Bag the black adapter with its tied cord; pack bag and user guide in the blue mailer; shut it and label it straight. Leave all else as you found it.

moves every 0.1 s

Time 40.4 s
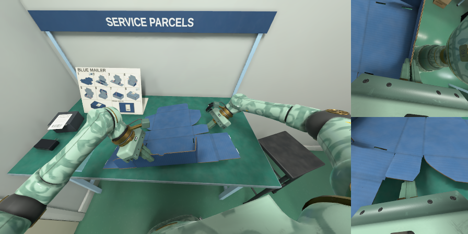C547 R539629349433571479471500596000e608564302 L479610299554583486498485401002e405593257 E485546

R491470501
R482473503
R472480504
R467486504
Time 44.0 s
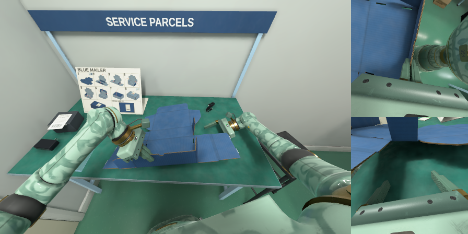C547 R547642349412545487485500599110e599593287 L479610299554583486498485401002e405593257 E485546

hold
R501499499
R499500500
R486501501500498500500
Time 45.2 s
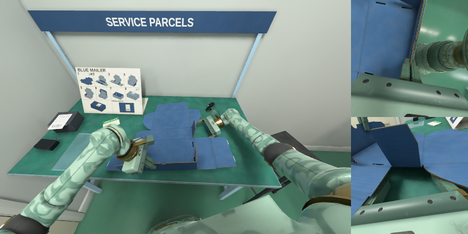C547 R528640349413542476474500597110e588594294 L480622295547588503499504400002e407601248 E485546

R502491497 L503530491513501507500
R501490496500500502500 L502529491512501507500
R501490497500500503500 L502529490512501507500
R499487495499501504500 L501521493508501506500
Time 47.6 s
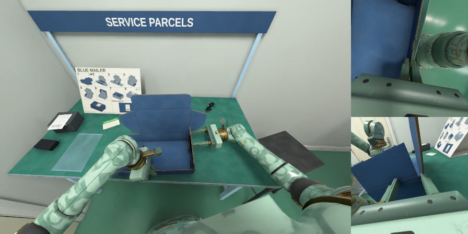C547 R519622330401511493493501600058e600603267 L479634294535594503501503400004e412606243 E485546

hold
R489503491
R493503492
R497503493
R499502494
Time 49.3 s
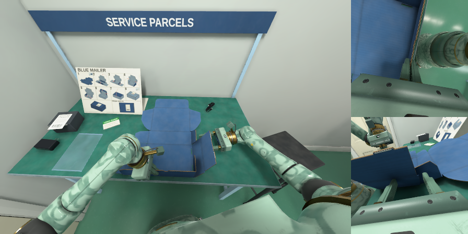C547 R534631330403522494494500600068e606600266 L481634295536593500498501400002e414606245 E485546

R528510512501501492514
R526512516500499490500
R524513520500498490515
R519514522501497490500
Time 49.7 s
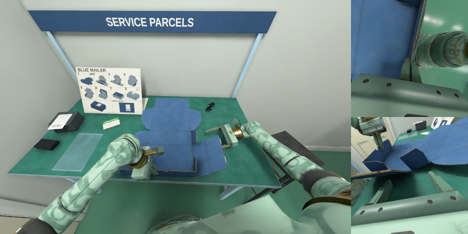C547 R543635336406533493492500600097e607596272 L481634294536593500498501400002e414606245 E485546

R512515523501497490513
R503515524501496491500
R496513523501496493500
R496508515
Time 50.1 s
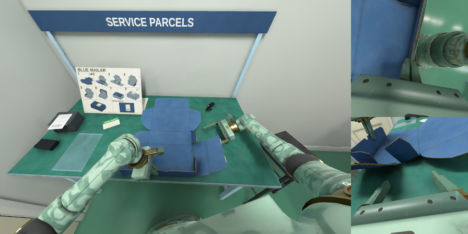C547 R545642347411545488486500599110e601594284 L481634294536593500498501400002e414606245 E485546

hold
R500500500
hold
hold
hold
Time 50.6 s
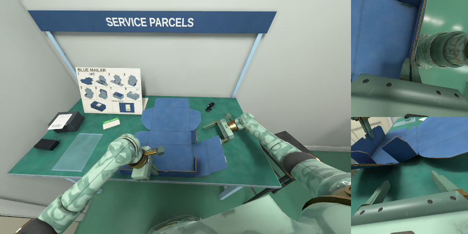C547 R545642347412545488486500599110e599594285 L481634294536593500498501400002e414606245 E485546

R489501501500497501500
R477502501499494502500
R471501501499493503500
R472500500499494503500
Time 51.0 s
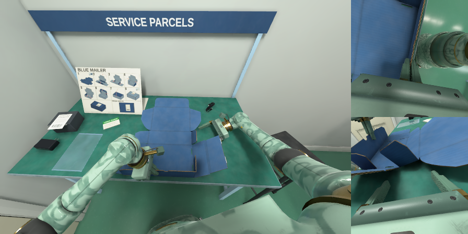C547 R537643347412543482480500598110e593595289 L481634294536593500498501400002e414606245 E485546

R472500500499494503500
R474499499499494503500
R483491499500497502500
R494482499
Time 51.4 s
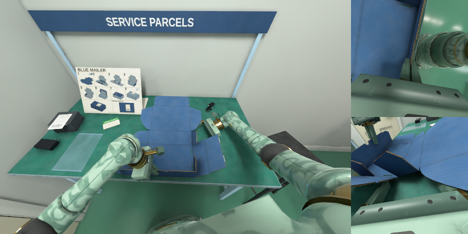C547 R528642347412539475473500596110e586596294 L481634294536593500498501400002e414606245 E485546

R499477497500502501500 L502502499498500498500
R498477496499502503500
R497478493499502506500
R497478490498502507493 L502502499498501498500
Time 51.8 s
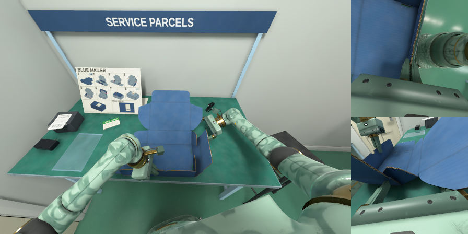C547 R526632345409535477475500597110e592596290 L481634295536593500498500400002e414606245 E485546

R497480486498503507500
R497482484498504507489
R497484484499505508500
R498486482499505507487e510508475 L501502500
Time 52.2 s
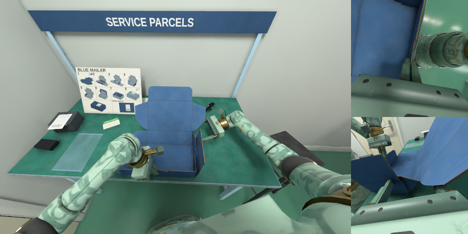C547 R525624339405526481480500598092e599597282 L481634294536593499497500400002e414606245 E485546

R498487481499504507500 L501502500498500499500
R499488482499504506500
R500492489499502504500
R500497495
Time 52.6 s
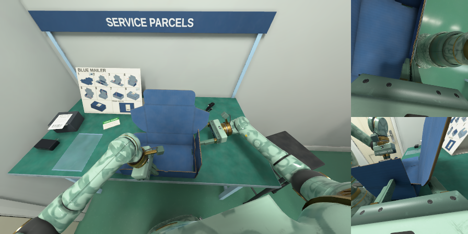C547 R525620333403518486486500599079e602599273 L481634294536593498497499400002e414606246 E485546

R500499500500500501500
L501502501
R500499498500500501482
R499499492500501502500
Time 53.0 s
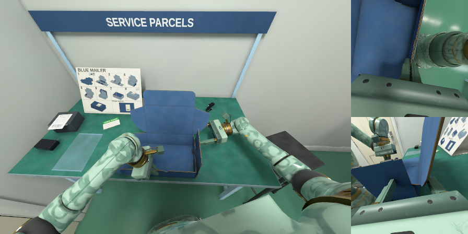C547 R525620332402517486486500599062e602600272 L481634294536593498497499400002e414606246 E485546

R498499487500503503496
R492499487500505503500 L501502500500499499500
R485498493500505502500
R480501497500502502500 L501502500500499499500
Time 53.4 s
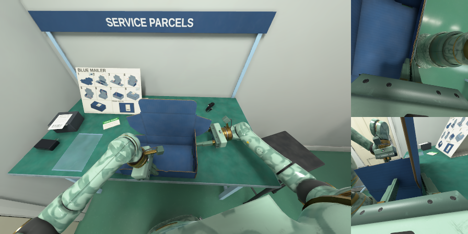C547 R522619329401514493492500600058e603602266 L481634295537593498497499400002e414606246 E485546

R479504499499500503500
R479509498
R481512497 L502502500500500499500
R488510498
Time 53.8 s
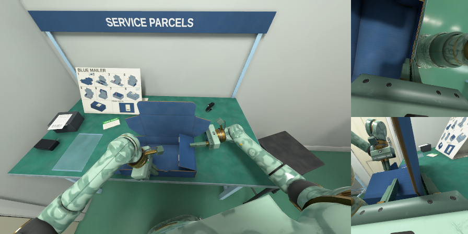C547 R516621329401511493493500600059e598605267 L481634295537593499498499400002e414606245 E485546

R494506498500500500500
hold
hold
hold
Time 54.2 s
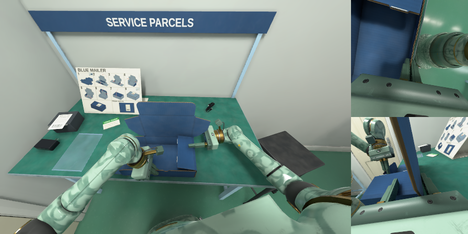C547 R515622329401510494494500600059e597605266 L481634295537593499498500400002e414606245 E485546

L502502499500501500518
hold
hold
hold
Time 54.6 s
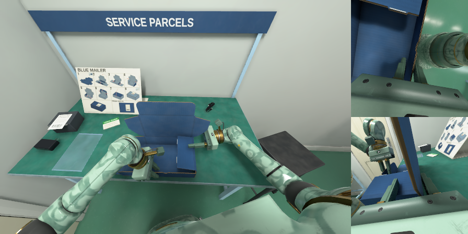C547 R514622329401510494494500600059e597605266 L482635294537593499498500400020e414606244 E485546

L500491501500499500500
L501470501500498500500
L503457502499494501505e491481528
L506463503498488502500e496481528
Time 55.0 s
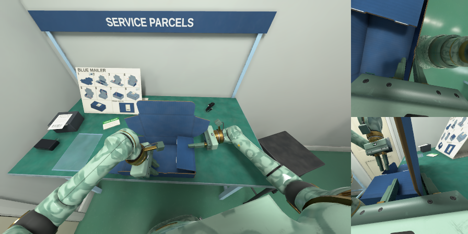C547 R514622329401510493493500600059e597605266 L482625295536593500502500400025e412602251 E485546

L509476503497483503504e501484524
L510484504497481504500e503486521
L510489504497481504505e505487519
L509491504497481503500e506487518
